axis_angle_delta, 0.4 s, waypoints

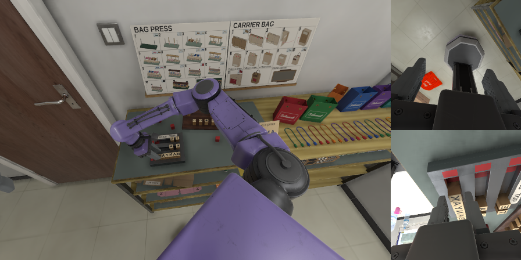R 477 -183 71, -26 -32 -91, 78 -63 0, 29. L 428 177 406, 0 0 -100, 0 -100 0, 94. Head -46 51. Camera 103 -55 686, 43 -45 -78, -72 -69 0

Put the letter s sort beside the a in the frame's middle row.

right position: -2.4 -16.3 2.3; rotation: 0.34 -0.59 -0.73 15.3
left position: 0.0 0.0 0.0; rotation: 0.17 -0.26 0.95 0.1
